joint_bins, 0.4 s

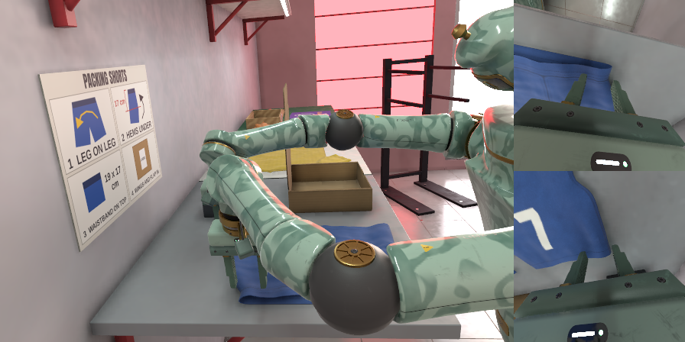R joints 116 2 -111 32 -117 110 -102, 722 -166 36, 3 -24 -97, 100 9 1, 45. L joints 104 21 -79 78 -129 112 -65, 622 75 36, 1 -14 -99, 100 8 0, 45. Torso joints 145. Base. Camera 447 677 435, 22 -93 -29, -98 -21 -7

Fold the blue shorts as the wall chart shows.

123 128 129 129 128 122 133 104 122 128 127 128 126 122 130 104 128 128 128 128
